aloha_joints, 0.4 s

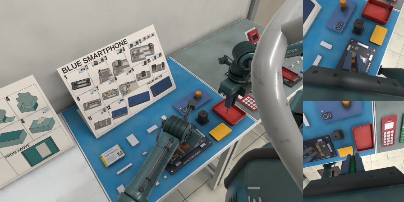R joints 107 92 -121 134 -100 80 -122, 289 -351 927, 0 0 -100, -25 -97 0, 12. L joints 50 0 -78 92 45 -67 -9, 361 -196 862, 12 -53 -84, -99 1 -15, 12. Torso joints 420. Base. Camera 151 191 1525, 46 -48 -75, -77 -64 -7
[0.864, -0.001, -1.368, 1.603, 0.787, -1.175, -0.149, 0.11, 1.867, 1.603, -2.107, 2.340, -1.747, 1.401, -2.137, 0.11, 0.420, 0.000, 0.000, 0.000]

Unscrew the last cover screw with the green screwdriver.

[1.028, -0.090, -1.457, 1.518, 0.944, -1.433, -0.375, 0.11, 1.863, 1.650, -2.094, 2.328, -1.751, 1.419, -2.193, 0.00, 0.420, 0.000, 0.000, 0.000]
